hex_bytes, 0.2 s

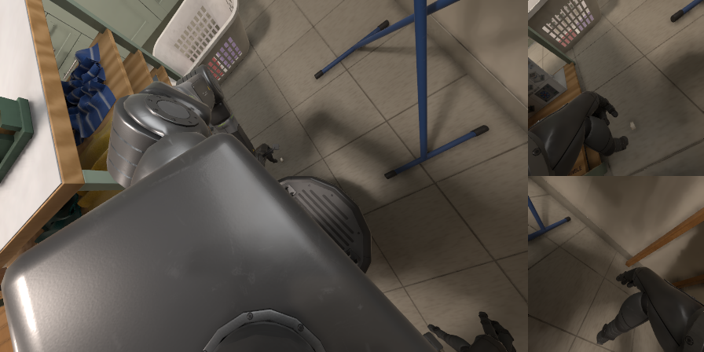R 273 627 -353, 0 100 -5, 89 2 46, 96, tips 15 -12 123, 21 106 124, 4 106 125, -13 107 122, -28 104 102. L -299 823 147, 20 96 -18, 46 -26 -85, 26, tips 15 -18 125, 15 -75 126, 6 -43 74, -10 -41 66, -21 -40 59. Base. Head 50 66. Camera 977, -39 92 5, 92 39 0

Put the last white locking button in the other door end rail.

7FC801803800800800000800800800800800800800800800800800800800800800800800800800800800BB2800800800800800800800800800800800800800800800800800800800800
